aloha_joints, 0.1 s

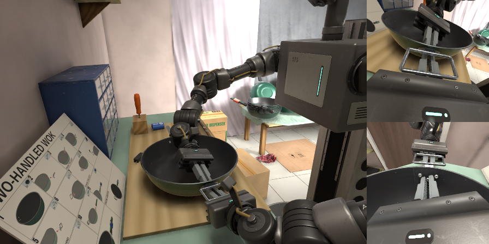R joints 78 0 -108 61 -3 35 -125, 558 208 75, -17 93 -32, 91 27 30, 7. L joints 75 59 -109 90 3 44 -116, 552 241 65, 17 -95 -24, -98 -18 0, 7. Torso joints 599. Base. Camera 701 727 475, -15 -92 -36, -98 18 -5
[1.309, 1.023, -1.896, 1.576, 0.057, 0.763, -2.021, 0.06, 1.367, -0.002, -1.883, 1.070, -0.052, 0.604, -2.175, 0.07, 0.599, 0.000, 0.000, 0.000]

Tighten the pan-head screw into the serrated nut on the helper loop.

[1.311, 1.021, -1.897, 1.578, 0.056, 0.760, -2.022, 0.00, 1.327, 0.002, -1.754, 1.055, -0.222, 0.599, -1.807, 0.00, 0.599, 0.000, 0.000, 0.000]
